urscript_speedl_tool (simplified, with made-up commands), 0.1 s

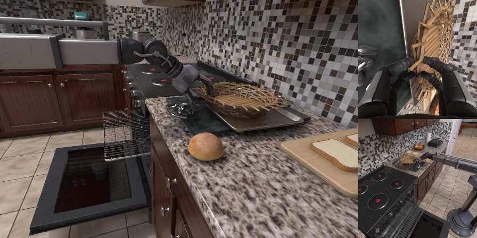R 113 238 673, 75 63 22, 60 -78 17, 11, tips 18 -13 146, 18 14 146, -18 13 145, -18 -14 145. Camera 658, 2 44 90, 100 -5 0

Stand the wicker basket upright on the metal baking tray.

speedl(in_tool([-0.001, 0.004, 0.004, 0.08, 0.00, 0.00]), a=5)
rq_move(255)
set_thumb([0.002, -0.070, 0.039])
set_index([0.000, 0.120, 0.070])
set_middle([0.000, 0.100, 0.060])
set_ring([0.000, -0.101, 0.042])
